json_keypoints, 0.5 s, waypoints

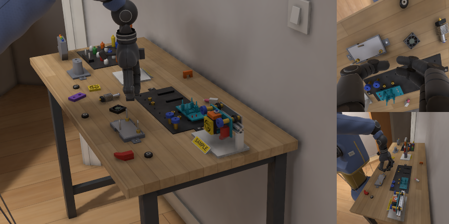R 640 -86 74, 0 0 -100, 22 98 0, 14, tips 0 -19 159, 15 17 160, -15 17 161. Base. Camera 450 -1667 759, 17 89 -42, 98 -21 -5
{"arm": {"points": [639.8, -86.3, 194.4, 636.2, -102.8, 74.4, 643.7, -69.7, 74.4], "thumb": [0.0, -19.1, 158.6], "index": [15.2, 17.2, 160.0], "middle": [-15.2, 17.3, 160.6]}, "base": [0.0, 0.0, 0.000]}

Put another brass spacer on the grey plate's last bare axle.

{"arm": {"points": [661.5, -62.7, 194.7, 669.4, -77.8, 74.7, 654.5, -47.2, 74.7], "thumb": [0.0, -19.8, 158.6], "index": [15.2, 17.5, 160.2], "middle": [-15.2, 17.2, 160.7]}, "base": [-0.3, 0.5, 0.000]}
